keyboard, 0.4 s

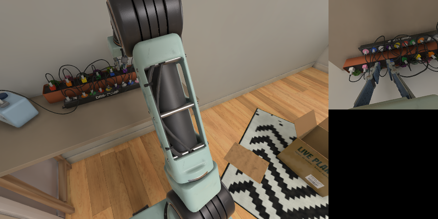R -221 379 691, -27 85 45, -85 0 -52, 24. Base. Camera 1348, 0 71 70, 100 0 0

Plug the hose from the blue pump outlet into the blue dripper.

> d12 r68 s19
